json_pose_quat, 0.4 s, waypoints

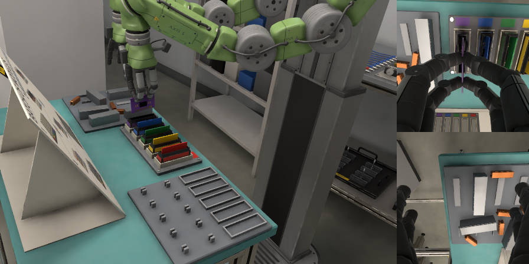R 451 -335 97, 0 0 -100, 0 100 0, 126, tips 18 -74 147, 18 74 147, -18 74 147, -18 -74 147. L 496 -96 112, -9 1 -100, 0 100 1, 0, tips 19 5 146, 18 -6 146, -18 -6 145, -18 5 145. Base. Camera 890 718 542, -51 -70 -51, -84 54 10
{"right": {"position": [0.451, -0.335, 0.097], "rotation": [0.001, 0.000, -1.000, -0.001], "gripper": 0.126, "thumb": [0.018, -0.074, 0.147], "index": [0.018, 0.074, 0.147], "middle": [-0.018, 0.074, 0.147], "ring": [-0.018, -0.074, 0.147]}, "left": {"position": [0.496, -0.096, 0.112], "rotation": [0.043, 0.002, -0.999, -0.005], "gripper": 0.000, "thumb": [0.019, 0.005, 0.146], "index": [0.018, -0.006, 0.146], "middle": [-0.018, -0.006, 0.145], "ring": [-0.018, 0.005, 0.145]}, "base": [0.000, 0.000, 0.000]}

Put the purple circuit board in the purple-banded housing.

{"right": {"position": [0.451, -0.334, 0.097]}, "left": {"position": [0.496, -0.098, 0.101], "rotation": [0.045, 0.001, -0.999, -0.001], "thumb": [0.019, -0.024, 0.125], "index": [0.018, 0.034, 0.114], "middle": [-0.018, 0.034, 0.114], "ring": [-0.018, -0.034, 0.115]}}
